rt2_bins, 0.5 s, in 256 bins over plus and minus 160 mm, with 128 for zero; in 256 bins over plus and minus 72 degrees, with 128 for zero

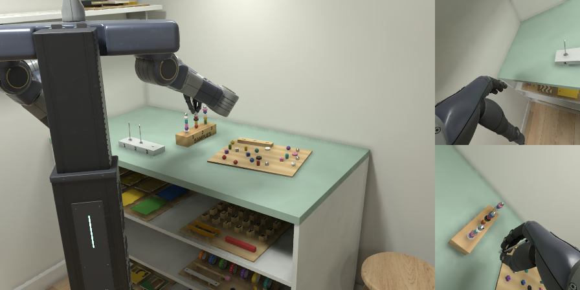R 550 -366 177, -7 -10 -99, 75 -66 1, 6, tips 15 36 124, 24 58 125, 6 57 125, -10 42 58, -22 41 52. L 495 182 218, 0 0 -100, -100 0 0, 96, tips 15 12 123, 21 -106 124, 4 -106 125, -13 -107 122, -28 -104 102. Base. Camera -1185 -183 683, 92 -15 -36, -17 -99 -2

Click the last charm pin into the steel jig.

0 127 174 139 126 130 126 255 128 128 128 128 128 128 128 128 128 128 128 128 128 128 128 128 128 128 128 128 128 0 128 128 128 128 128 128 128 128 128 128 128 128 128 128 128 128 128 128
